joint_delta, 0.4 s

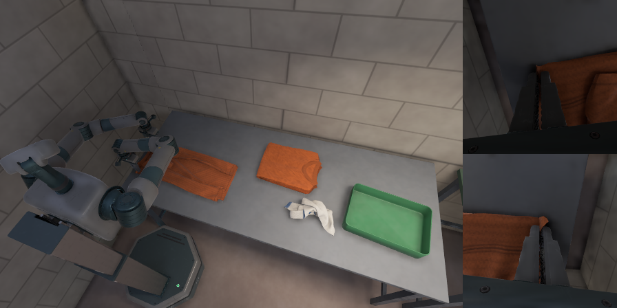R joints 71 -9 -103 88 -109 79 -77, 438 192 17, 0 1 -100, 4 100 1, 3. L joints 67 29 -85 80 71 -81 48, 668 184 17, 1 1 -100, -5 -100 -1, 5. Torso joints 774. Base. Camera -117 -809 1342, 52 27 -81, 33 -94 -10

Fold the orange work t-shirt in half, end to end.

R504501502504503504503498 L501502501505501498502497 B500500500
